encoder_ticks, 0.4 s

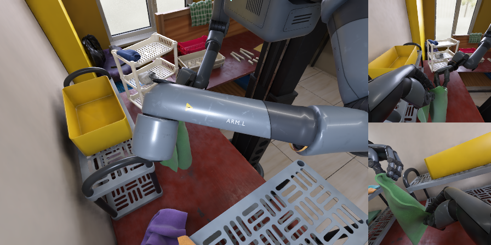R joints -8 20 -53 98 -14 -12 89, 402 94 211, 2 84 -54, 100 0 3, 0, tips 16 35 125, 24 50 125, 6 50 126, -13 48 121. L joints 16 60 -22 108 105 -77 -22, 434 197 340, -50 -24 -83, -47 88 3, 1, tips 17 -41 122, 25 -58 125, 6 -58 124, -13 -53 121. Torso joints 871. Base. Camera 500 534 743, -19 -63 -75, -94 33 -3
1953,2276,1443,3162,1888,1910,3057,0,16,35,125,24,50,125,6,50,126,-13,48,121,2232,2726,1794,3278,3244,1169,1803,1,17,-41,122,25,-58,125,6,-58,124,-13,-53,121,871,0,0,2048

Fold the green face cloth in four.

1997,2387,1408,3285,1898,1746,3033,0,18,54,119,23,40,121,6,43,123,-13,48,121,2138,2737,1830,3325,3226,1278,1853,0,19,-52,118,24,-50,122,6,-54,122,-13,-54,121,871,0,0,2048
